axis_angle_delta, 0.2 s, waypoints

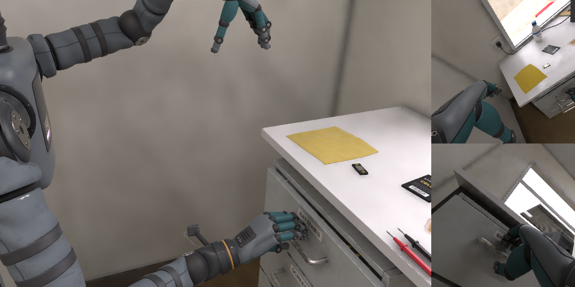R 552 -147 94, 89 0 -46, 46 0 89, 37, tips 15 21 124, 21 73 125, 4 74 125, -12 74 122, -28 76 109. L 521 74 451, 0 0 -100, -100 0 0, 96, tips 15 12 123, 21 -106 124, 4 -106 125, -13 -107 122, -28 -104 102. Camera 192 -672 644, 30 83 -47, 94 -34 0

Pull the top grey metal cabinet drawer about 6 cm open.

right position: 0.8 0.1 -0.3; rotation: 0.06 -0.97 -0.22 0.8; gripper: 3.8; thumb: 0.0 0.0 0.1; index: 0.0 0.0 0.0; middle: 0.0 0.0 0.0; ring: 0.0 0.0 0.0; little: 0.0 0.0 0.0
left position: 0.0 0.0 0.0; rotation: -0.74 -0.68 0.01 0.1
